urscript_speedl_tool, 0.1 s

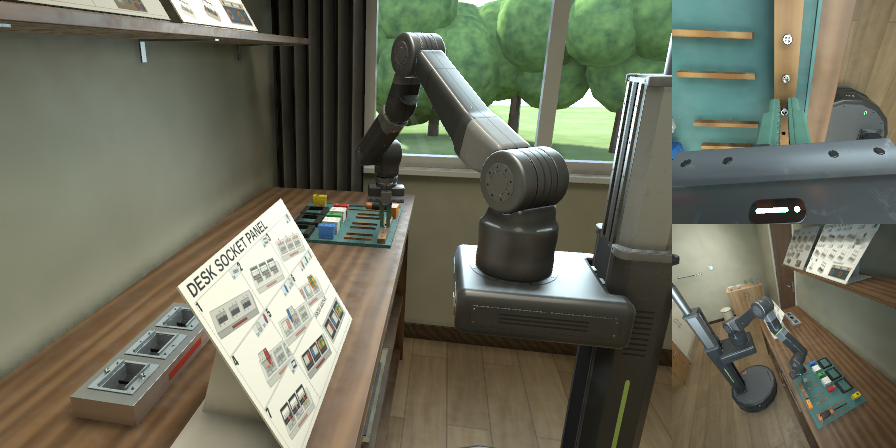R 154 500 1496, 0 100 0, 100 0 -9, 8. Base. Camera 541, 0 32 95, 100 0 0

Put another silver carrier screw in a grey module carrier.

speedl(in_tool([-0.001, -0.003, -0.139, 0.00, 0.00, 0.00]), a=5)
rq_move(241)
set_base([0.000, 0.000, 0.00])
